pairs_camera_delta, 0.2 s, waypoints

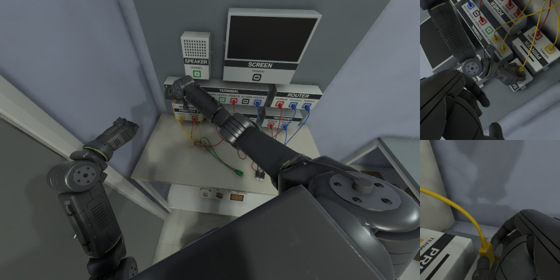R -183 -220 747, 9 -8 99, -100 -3 8, 6, tips 18 26 91, 15 51 92, 6 38 52, -8 37 47, -19 35 43. L -294 -49 466, -46 -58 67, -88 37 -29, 14, tips 14 -21 90, 14 -58 91, 5 -37 62, -8 -34 55, -18 -33 50. Base. Head -25 52. Camera 1517, 0 -61 -79

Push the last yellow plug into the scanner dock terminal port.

R: position x=+1 y=-3 z=+1 rotation rx=+0.3 ry=-0.1 rz=+0.0 grip=-6 thumb thumb_x=+0 thumb_y=+25 thumb_z=-17 index index_x=+7 index_y=-24 index_z=-21 middle middle_x=+0 middle_y=+0 middle_z=+0 ring ring_x=+0 ring_y=+0 ring_z=+0 little little_x=+1 little_y=+0 little_z=-1 | L: position x=+0 y=+0 z=+0 rotation rx=-0.1 ry=+0.0 rz=+0.0 grip=+1 thumb thumb_x=+0 thumb_y=+0 thumb_z=+0 index index_x=+0 index_y=+0 index_z=+0 middle middle_x=+0 middle_y=+0 middle_z=+0 ring ring_x=+0 ring_y=-1 ring_z=-1 little little_x=+0 little_y=+0 little_z=+0 | base forward=+0 left=+0 turn_left=+0.0
